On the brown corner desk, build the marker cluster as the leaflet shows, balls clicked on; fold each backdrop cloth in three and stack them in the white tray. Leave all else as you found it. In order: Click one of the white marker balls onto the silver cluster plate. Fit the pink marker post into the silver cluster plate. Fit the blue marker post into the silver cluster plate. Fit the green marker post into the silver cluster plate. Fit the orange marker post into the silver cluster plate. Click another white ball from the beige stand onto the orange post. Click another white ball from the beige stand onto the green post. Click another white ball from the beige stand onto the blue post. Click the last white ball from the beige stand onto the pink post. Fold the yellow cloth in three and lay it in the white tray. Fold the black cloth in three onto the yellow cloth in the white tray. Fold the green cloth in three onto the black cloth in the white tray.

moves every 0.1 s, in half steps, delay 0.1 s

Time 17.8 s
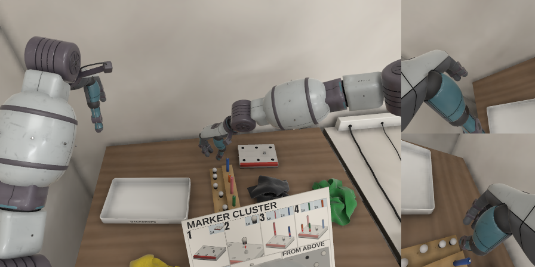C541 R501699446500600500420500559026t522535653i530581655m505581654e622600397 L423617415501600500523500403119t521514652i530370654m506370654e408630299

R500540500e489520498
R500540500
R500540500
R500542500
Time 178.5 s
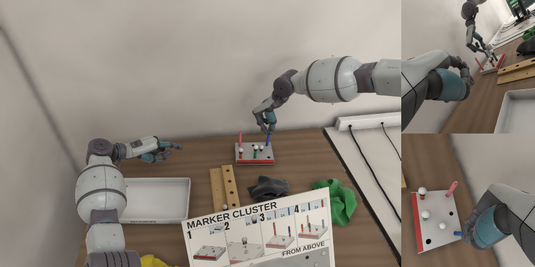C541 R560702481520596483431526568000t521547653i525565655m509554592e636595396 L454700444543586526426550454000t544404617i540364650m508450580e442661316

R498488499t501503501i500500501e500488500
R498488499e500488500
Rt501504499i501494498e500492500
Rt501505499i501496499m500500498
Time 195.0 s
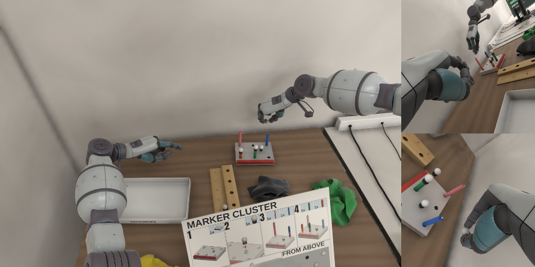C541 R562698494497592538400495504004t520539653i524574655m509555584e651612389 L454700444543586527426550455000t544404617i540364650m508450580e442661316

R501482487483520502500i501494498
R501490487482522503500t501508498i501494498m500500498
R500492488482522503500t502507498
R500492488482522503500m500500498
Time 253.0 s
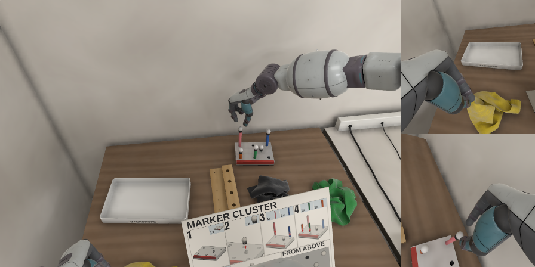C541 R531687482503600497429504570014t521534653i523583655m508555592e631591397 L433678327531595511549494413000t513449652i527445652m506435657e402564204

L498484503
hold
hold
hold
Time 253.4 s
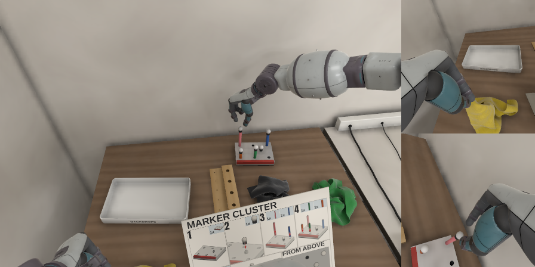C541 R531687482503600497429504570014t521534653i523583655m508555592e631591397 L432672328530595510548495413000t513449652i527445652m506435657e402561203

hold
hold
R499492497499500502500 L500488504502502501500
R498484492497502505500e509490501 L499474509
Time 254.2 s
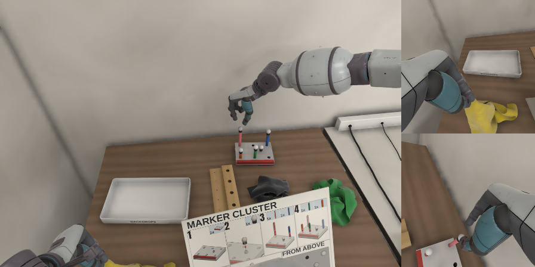C541 R530683479498600494429503571014t521534653i523583655m508555592e634589397 L431664331529595512547497412000t513449652i527445652m506435657e404558202

R494466483490504513500 L498438520505504503500
R494466483491502511500 L496438519
R494464483491502511500 L495438520504504500500
R495466481491502511500 L495438520504502500500
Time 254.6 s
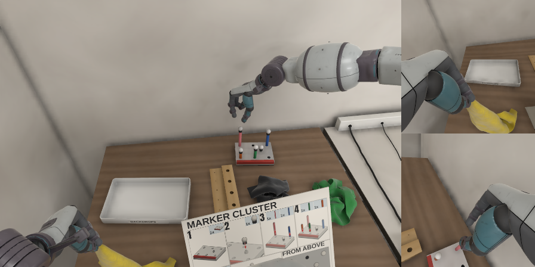C541 R529675475489599488431501572014t521534653i523583655m508555592e639588396 L431651335527595514545500411000t513449652i527445652m506435657e406554199

R495468481488504512500e519492495 L495438520506502501500
R495468481490504513500 L498438520505502503500
R492470479491502511500 L498440520503504502500e505496496
R493474480491502511500 L497442521503504502500
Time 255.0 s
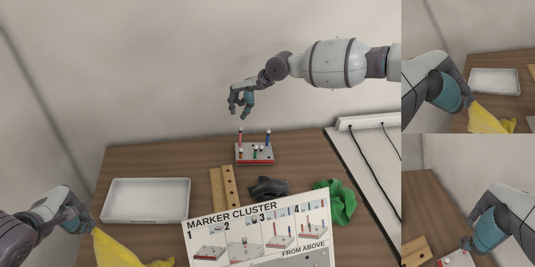C541 R527668471481596482432500574014t521534653i523583655m508555592e643586395 L430638339526595517544504410000t513449652i527445652m506435657e408551198

R491472481491504511500 L496442526504504500500
R488470481491506511500 L496444530506502501500
R489474480491506511500 L496450530503502502500
R490478478491506511500 L497452533503504502500
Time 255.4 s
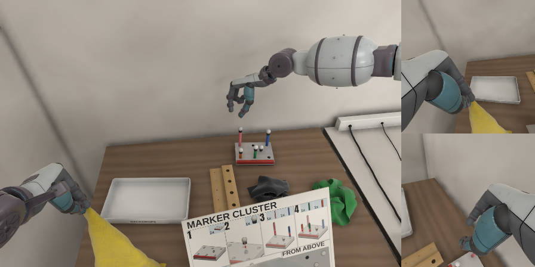C541 R525662467473594477434500576014t521534653i523583655m508555592e647586394 L429626344526595519541507409000t513449652i527445652m506435657e407551199

R489476480493506512500 L498454538503504502500
R484476479493506512500 L498456543506506501500
R484480479493506512500e512492495 L499462546506506501500
R485480477493506512500 L498464547504506500500
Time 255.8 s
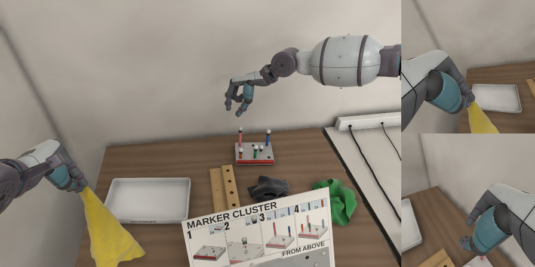C541 R523657463465590474438499578014t521534653i523583655m508555592e650586393 L429618351525595520539509408000t513449652i527445652m506435657e404554203

R485478477493506512500 L500468551504506500500
R485480477491506511500 L498470555504506500500
R484480479492506509500 L501472558505506503500
R485478477494506510500 L501472558505506503500
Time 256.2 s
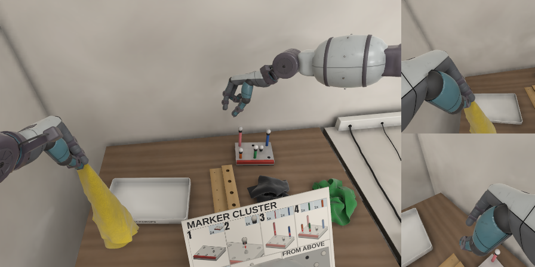C541 R519652457456585471442498581014t521534653i523583655m508555592e653584392 L428610362526594522534513407000t513449652i527445652m506435657e398562213

R485478477493506512500 L501472558504506500500
R485480477493506512500 L501472558504506500500
R485482477493508512500 L501474558505506503500
R484480476493506512500 L500474560505506503500
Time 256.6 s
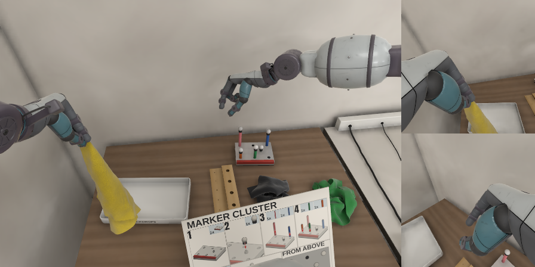C541 R515648453449580469446498584014t521534653i523583655m508555592e655584391 L429604374526594524530515406000t513449652i527445652m506435657e393573226

R485480477491506511500 L500474560504506500500
R484480476491506511500e506486497 L501474558504506500500
R485480477493506512500 L501474558505506503500e494548578
R484480476494506510500 L501472558505506503500e497540577
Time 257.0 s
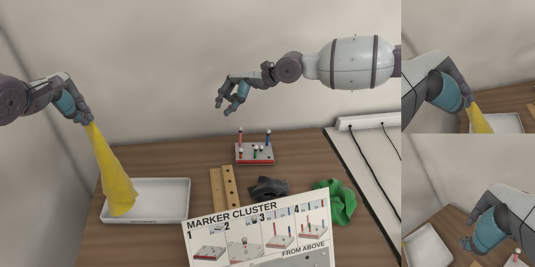C541 R512643448441574467450498587014t521534653i523583655m508555592e657582390 L429598387526593525525519405000t513449652i527445652m506435657e389586241

R485480477494506510500 L501472558503506502500
R485478477493506512500 L501472558504506500500
R487480479491508511500 L501474561506506501500
R486480476491506511500 L501474561505506503500
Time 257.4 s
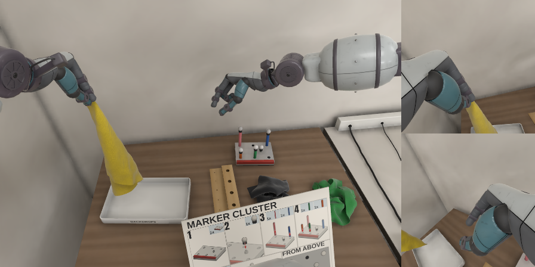C541 R509639443435568467453498588014t521534653i523583655m508555592e658578390 L429593397526593526521521405000t513449652i527445652m506435657e389594257

R485480475494506510500 L501472558505506503500
R485482477494506510500 L500474556
R486482480495506509500 L500480547504504500500
R490490485496504507500 L501486533
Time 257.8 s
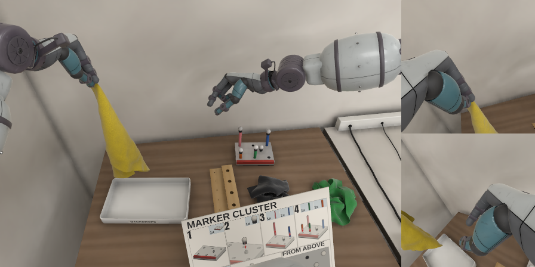C541 R505634438427560467458499591014t521534653i523583655m508555592e658573390 L429587411527592528516524404000t513449652i527445652m506435657e391599273

R495494492e503508499 L500492516502502501500
R499498497499500502500
R501500498 L500498500502500501500
hold
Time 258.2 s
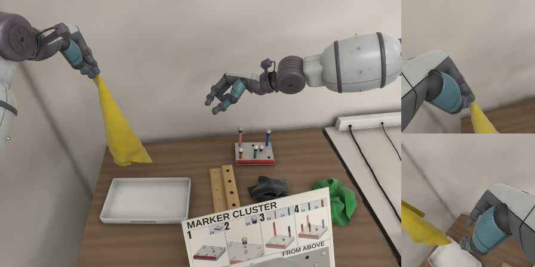C541 R504633436425557467460500592014t521534653i523583655m508555592e658573390 L429585416527592529515526404000t513449652i527445652m506435657e392600279

hold
hold
Rt500499501i500501500
Rt500492502i500509502m500501506
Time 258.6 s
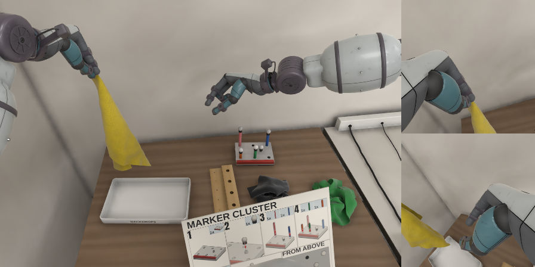C541 R504633436425557467460500592014t521534653i523583655m508555592e658574390 L429585416527592529515526405000t513449652i527445652m506435657e392600278

Rt500477503i501521502m499508531
Rt500467501i504535500m497538555
Rt501466498i504532498m498566551
Rt500474495i503520497m501559527
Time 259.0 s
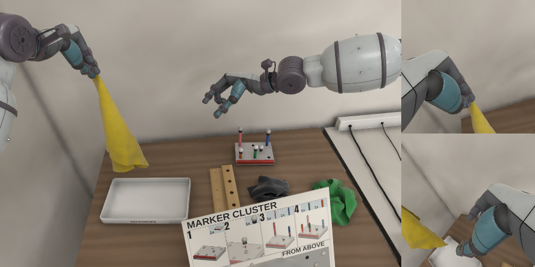C541 R504633436425557467460500592052t521512656i524605658m507564627e658574390 L429585416527592529515526405000t513449652i527445652m506435657e392600278

Rt500485496i504512497m499538505
Rt500493498m500517500
Rm499508500
hold
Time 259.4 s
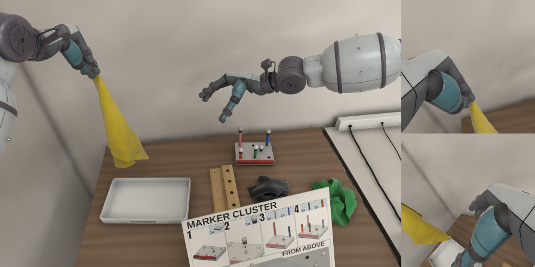C541 R504633436425557467460500592119t521487652i529629654m506628654e658574390 L429585416527592529515526405000t513449652i527445652m506435657e392600278

hold
hold
hold
hold
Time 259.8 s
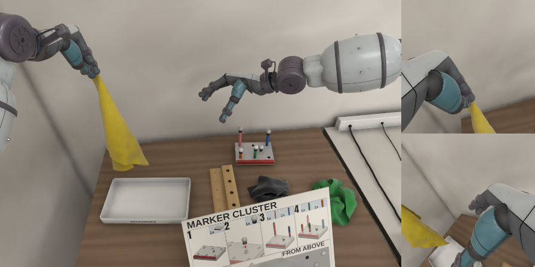C541 R504633436425557467460500592119t521486652i530630653m506630655e658574390 L429585416527592529515526405000t513449652i527445652m506435657e392600278

hold
hold
hold
hold
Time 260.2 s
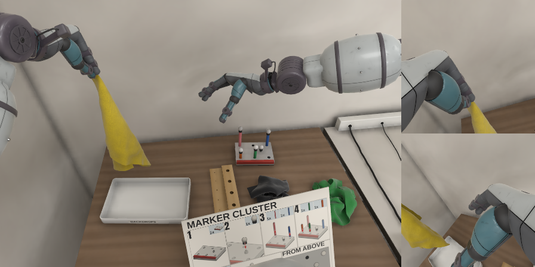C541 R504633436425557467460500592119t521486652i530630653m506630655e658574390 L429585416527592529515526405000t513449652i527445652m506435657e392600278

hold
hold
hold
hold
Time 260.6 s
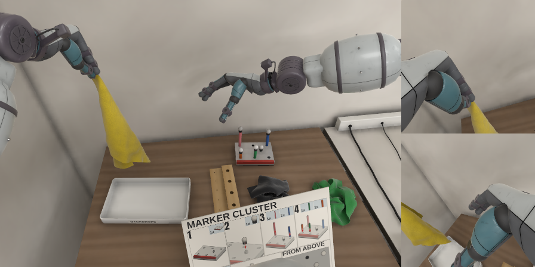C541 R504633436425557467460500592119t521486652i530630653m506630655e658574390 L429585416527592529515526405000t513449652i527445652m506435657e392600278

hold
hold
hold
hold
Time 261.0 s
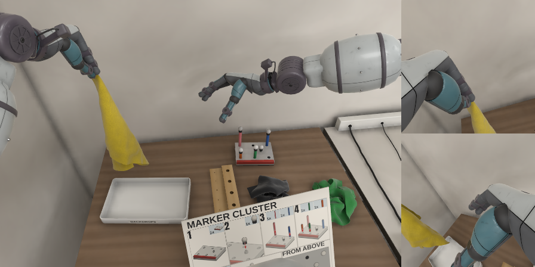C541 R504633436425557467460500592119t521486652i530630653m506630655e658574390 L429585416527592529515526405000t513449652i527445652m506435657e392600278

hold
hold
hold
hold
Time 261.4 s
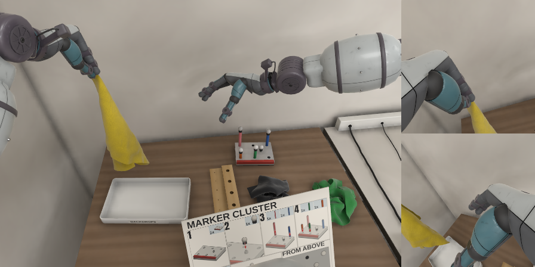C541 R504633436425557467460500592119t521486652i530630653m506630655e658574390 L429585416527592529515526405000t513449652i527445652m506435657e392600278

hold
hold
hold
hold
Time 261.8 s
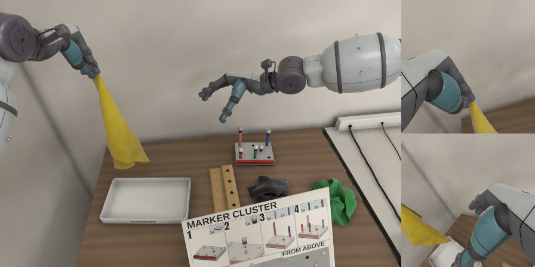C541 R504633436425557467460500592119t521486652i530630653m506630655e658574390 L429585416527592529515526405000t513449652i527445652m506435657e392600278

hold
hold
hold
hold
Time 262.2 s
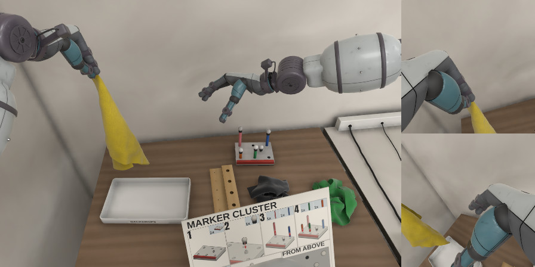C541 R504633436425557467460500592119t521486652i530630653m506630655e658574390 L429585416527592529515526405000t513449652i527445652m506435657e392600278

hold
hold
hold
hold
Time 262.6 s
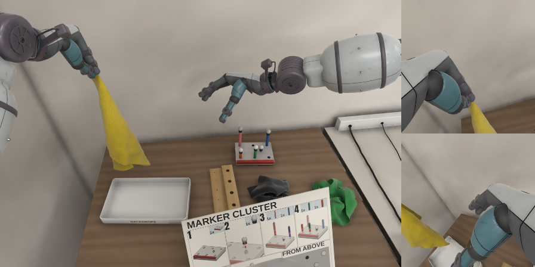C541 R504633436425557467460500592119t521486652i530630653m506630655e658574390 L429585416527592529515526405000t513449652i527445652m506435657e392600278

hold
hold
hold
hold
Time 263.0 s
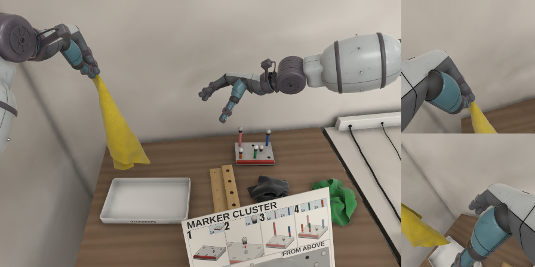C541 R504633436425557467460500592119t521486652i530630653m506630655e658574390 L429585416527592529515526405000t513449652i527445652m506435657e392600278

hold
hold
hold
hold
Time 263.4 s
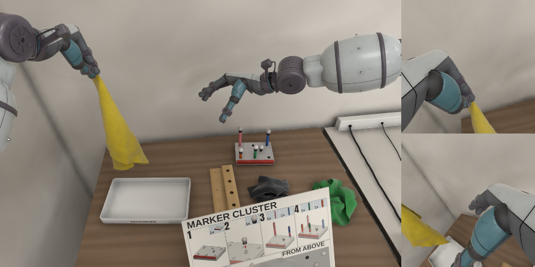C541 R504633436425557467460500592119t521486652i530630653m506630655e658574390 L429585416527592529515526405000t513449652i527445652m506435657e392600278

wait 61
R495500501t500502501i500498501m500498500 L500500500499504502500
R487498502499500502500t500503501i500497501m500496500 L500498500501510503500
R480498502498500503500t500503501 L499496502502518504500
R476498502497500505500m500499500 L499496502502522504500
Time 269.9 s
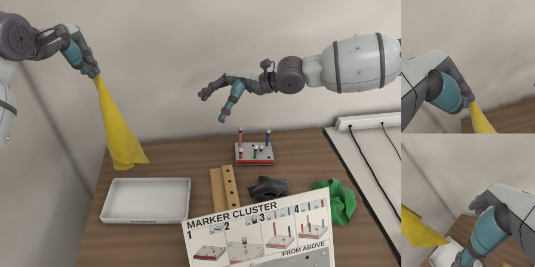C541 R503632436425557467460500592119t521488652i530628654m506628655e657574390 L429584416527592529511526404000t513449652i527445652m506435657e392600279

R473498503497500505500t500503501i500499500m500497500 L499496502502524504500
R475498504499500506500t500503501i500501500m500499500 L500494500503524506500
R476498502499500506500t500501500i500503499 L500494500503524506500
R476498502497500505500t500503500i500502499m500497500 L500494500504524505500
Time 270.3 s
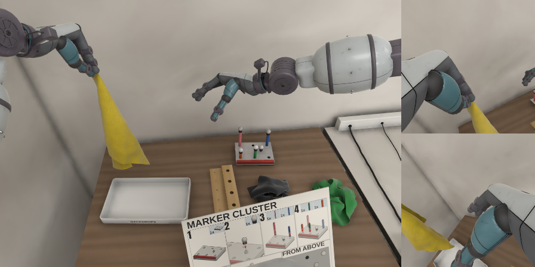C541 R497632437423554466459500591112t522491653i530622656m506625655e653576392 L429584416528592526495529404000t513449652i527445652m506435657e393601281

R473498503497502505500t500504500m500495500 L499496502502524504500
R472498504499502506500t500505500i500499499 L499496502501524505500e505498519
R473500503499500506500t500504500i500498498m500495500 L499494502501524505500
R475496504497500505500t500504500i500498498m500495500 L500494500501524505500
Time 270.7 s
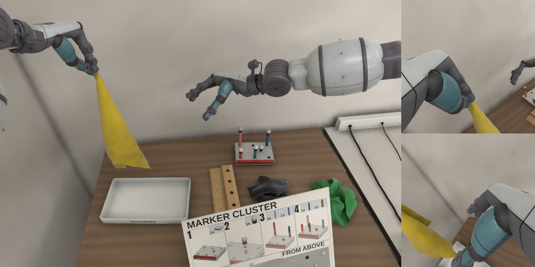C541 R492631437421550465460500592103t522496653i529618657m506621655e649579393 L429583416528593523477530407000t513448652i527445652m506435657e394601285

R475498504497500505500t500504500i500504498m500495500 L502494501504524505500
R475498504499500506500t500504500i500512499m500495500 L499494502504524505500
R475498504499500506500t500504500m500495500 L499494502501524505500
R475498504497500505500t500504500m500495500 L500496500501524505500
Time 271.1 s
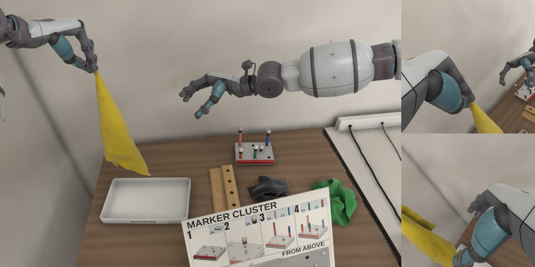C541 R486631437419546464460500591097t522501654i530623655m506615655e645580395 L429581416529594521460531414000t513448652i527445652m506435657e396602290

R475498504497500505500t499504500m500496500 L502496501501524505500
R473496503499500506500t499504500m499496500 L500494500503524506500
R473498503499500506500m499496500 L502494501501524505500
R475498504497502505500t500503500m500496500 L501496503501524505500
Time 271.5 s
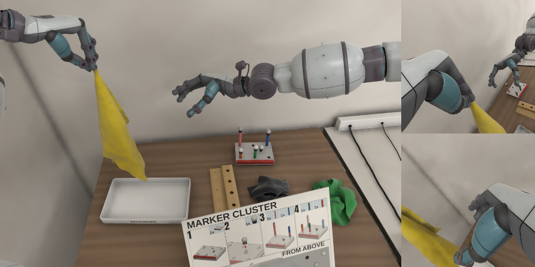C541 R481630438417543463459500591092t521506654i530628654m506609655e640582396 L429580416528594518445531423000t513448652i527445652m506435657e398601296

R476498505497502505500t500503500m500496500e481514505 L501494503501524505500
R475500504496500507500m500496500e476508505 L502494501503524506500
R472494504499500506500t500503500m500496500 L500494500503524506500
R475500504499500506500t500504500m500496500 L500494500501524505500
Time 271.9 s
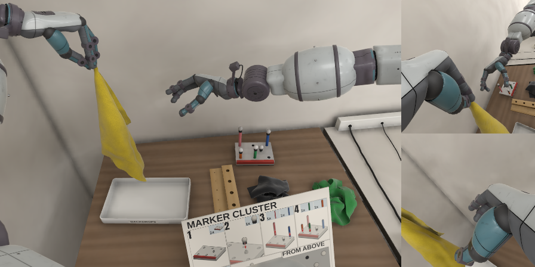C541 R475629438416538463460500591087t521509654i530628654m506604655e636584397 L429579416527595515431530434000t513448652i527445652m506435657e400600302

R475498504499500506500t500503500m500496500e477504503 L500496500501524505500
R474498505497502505500t500504500m500496500e474498505 L502496501501524505500
R474496505497502505500t500506500m500496500e472494504 L501494503503524506500
R476498502499500506500t500503500m500496500e472494504 L499494502503524506500
